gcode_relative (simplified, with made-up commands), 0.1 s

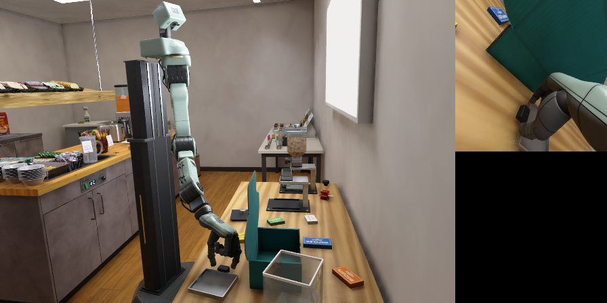R 553 -524 38, 8 -33 -94, 100 1 8, 34, tips 20 19 149, 20 92 150, 8 52 90, -13 48 80. Base. Camera 991 -1393 607, -41 89 -19, 91 41 -4

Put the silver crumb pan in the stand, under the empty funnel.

G91 G1 X-0.3 Y-0.1 Z-4.7 A0.0 B0.0 C0.0 S28.4
